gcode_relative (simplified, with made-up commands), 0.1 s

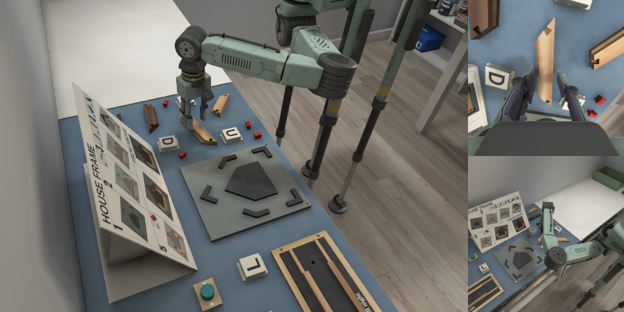R 626 120 52, 0 0 -100, -98 -20 0, 41. Base. Camera 895 918 755, -32 -62 -72, -91 42 4

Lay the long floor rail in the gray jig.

G91 G1 X0.0 Y0.0 Z-3.6 A0.0 B0.0 C0.2 S40.5
